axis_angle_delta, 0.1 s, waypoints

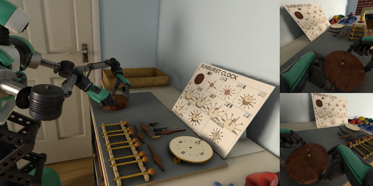R 533 -80 43, 34 35 -87, 73 -69 0, 49, tips 11 2 125, 14 89 126, 6 44 69, -10 40 61, -20 40 55. L 617 10 45, -34 -35 -87, -73 69 1, 59, tips 11 4 125, 14 -97 126, 6 -44 69, -10 -41 62, -22 -40 56. Base. Camera 398 -1028 457, 29 89 -34, 95 -30 3

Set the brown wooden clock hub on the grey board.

right position: 1.1 -0.3 -0.1; rotation: 0.06 -0.01 1.00 10.9; gripper: 3.2; thumb: 0.8 1.3 0.1; index: 0.2 -1.6 0.0; middle: 0.0 0.0 -0.5; ring: 0.0 0.0 -0.3; little: 0.0 0.1 -0.3
left position: -0.9 0.4 -0.2; rotation: -0.02 0.00 1.00 10.7; gripper: 4.4; thumb: 0.6 -0.8 0.1; index: 0.1 0.4 0.1; middle: 0.0 0.0 0.0; ring: 0.0 0.0 0.0; little: 0.0 0.0 0.0
base: 0.0 0.0 0.0
